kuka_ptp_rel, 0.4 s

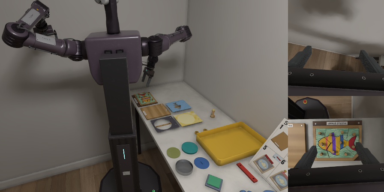R joints 99 51 -127 104 -48 17 -146, 424 -183 982, -12 35 -93, 95 32 0, 88. L joints 56 136 -24 125 -72 29 -48, 335 482 1378, 54 15 -83, 37 -92 8, 110. Torso joints 875. Base. Camera -1051 -100 1668, 87 -4 -48, -7 -100 -4

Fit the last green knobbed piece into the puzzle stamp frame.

END
